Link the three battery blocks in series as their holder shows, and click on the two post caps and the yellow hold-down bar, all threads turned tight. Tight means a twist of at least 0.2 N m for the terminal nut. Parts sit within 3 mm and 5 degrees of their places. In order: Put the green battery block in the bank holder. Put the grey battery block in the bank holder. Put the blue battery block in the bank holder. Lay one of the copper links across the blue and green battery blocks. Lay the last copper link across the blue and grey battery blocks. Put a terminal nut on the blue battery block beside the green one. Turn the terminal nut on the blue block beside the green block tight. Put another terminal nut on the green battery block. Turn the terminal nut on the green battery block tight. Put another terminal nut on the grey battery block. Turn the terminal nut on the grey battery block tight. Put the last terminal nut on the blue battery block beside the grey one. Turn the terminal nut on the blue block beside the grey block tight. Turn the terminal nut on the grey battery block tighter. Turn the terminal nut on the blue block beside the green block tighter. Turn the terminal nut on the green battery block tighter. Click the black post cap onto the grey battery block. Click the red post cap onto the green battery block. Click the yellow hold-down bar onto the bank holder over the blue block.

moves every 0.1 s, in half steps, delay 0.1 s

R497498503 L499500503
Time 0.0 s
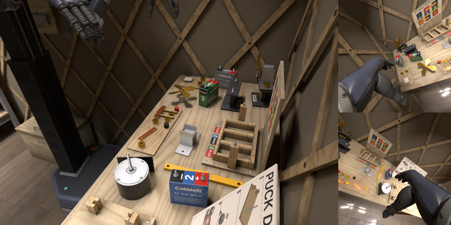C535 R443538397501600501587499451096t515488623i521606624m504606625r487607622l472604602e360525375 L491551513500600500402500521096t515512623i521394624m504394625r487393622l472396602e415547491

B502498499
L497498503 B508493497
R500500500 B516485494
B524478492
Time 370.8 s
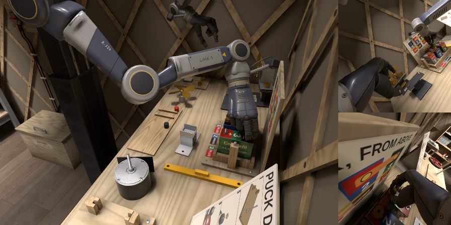C535 R556610379518598497488500401016t510532623i524563625m506562625r491541557l479541551e478565377 L543577495537585463441552561031t515485625i515422625m506457574r490459566l478461559e537500484

R497498499500470500500t500498500i500502500m500502500l500499501
R497500497500446500500t501497500i500503500m500503500e460522457
R496500495500426500500t501497500i500503500m500503500
R496500495500418500500
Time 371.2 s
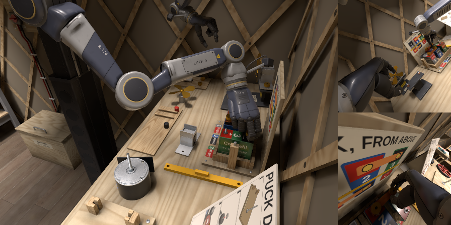C535 R557610379518598503518500402022t510529623i524566626m506566625r491541557l478540552e470570369 L543577495536585463441552561031t515485625i515422625m506457574r490459566l478461559e537500484

R497498497500426500500t501498500i500502500r500500502l500500501
R497498499500442500500t503498501m500501500r500500504l501499504e458510464
R497498499501466497500t503498501l500499503
Rt503499501r499501504
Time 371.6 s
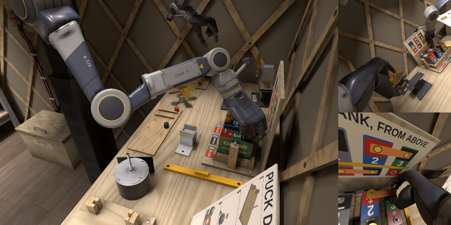C535 R556610378514598512564500423027t512526624i524568626m506567625r491540560l479540555e460573361 L543577495537585463441552561031t515485625i515422625m506457574r490459566l478461559e537500484

Rr499500504l500500502
Rr500500503
Rt501504500i499495500m501496500r500499503l501500504
R497500499t501505500i499494500
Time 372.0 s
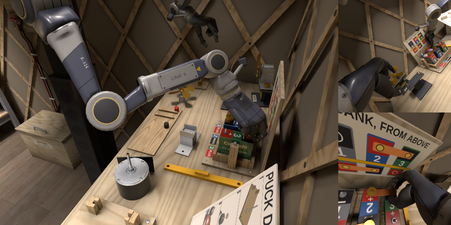C535 R556609379515598512565500424027t514526624i524568626m506568625r490541565l478539557e460573361 L543577495537585463441552561031t515485625i515422625m506457574r490459566l478461559e537500484

R498500501t501505500i500494500m500496500r500500501
Rt500502500i500499499m500495500
Rt501505498i500496498m500498499
Rt502515495i499491497m500494497r500500497l500500498
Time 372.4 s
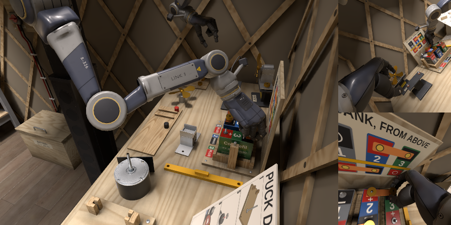C535 R557610379515598512565500424020t515529624i524564625m507564626r490540566l479539560e460573361 L543577495537585463441552561031t515485625i515422625m506457574r490459566l478461559e537500484

R496500501500506500500t502522493i498488497m499491496
R496498501500530500500r500500497l501500497
R496498501500554500500t503520493m499490496r500500497
R499500503500574500500t505521493i498487496m500489496r500500497l501500498
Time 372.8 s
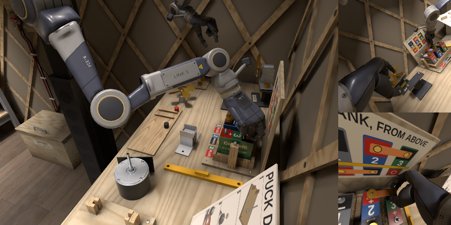C535 R556610379517598509547500412016t513532624i524563626m506564625r490540562l479539557e464573365 L543577495537585463441552561031t515485625i515422625m506457574r490459566l478461559e537500484

R499500503500584500500t505515496i498490497m500492497r500500497l500500498e571466554
R496498501500576500500t506515495i498492497r500500497l500500498
R496498501501560502500t508518494i497492497m499489495l500500498
R494498500501536502500t510520493i498491497m499487495r500501497l500501498
